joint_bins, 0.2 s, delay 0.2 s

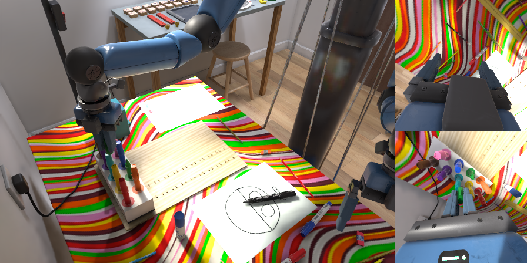R joints 8 40 61 0 -100 -36, 656 -300 196, 1 0 -100, -47 88 0, 15. L joints 7 6 119 -3 -105 7, 507 281 234, 34 9 -94, 26 -97 0, 94. Torso joints 735. Base. Camera 905 205 711, -57 -47 -67, -64 77 0

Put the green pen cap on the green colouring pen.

126 121 134 128 130 130 15 128 128 128 128 128 128 255 128 128 128 128
